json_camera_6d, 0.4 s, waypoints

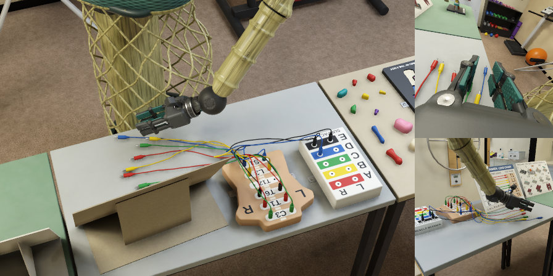R -195 -45 1899, -91 29 29, -2 -74 67, 32. Camera 1464, -2 -67 -74
{"arm": {"position": [-0.195, -0.045, 1.899], "rotation": [-0.411, -0.605, -0.682, -0.025, -0.741, 0.672], "gripper": 0.032}}

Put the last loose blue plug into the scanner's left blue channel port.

{"arm": {"position": [-0.248, -0.027, 1.935], "rotation": [-0.374, -0.621, -0.689, -0.014, -0.739, 0.674], "gripper": 0.032}}
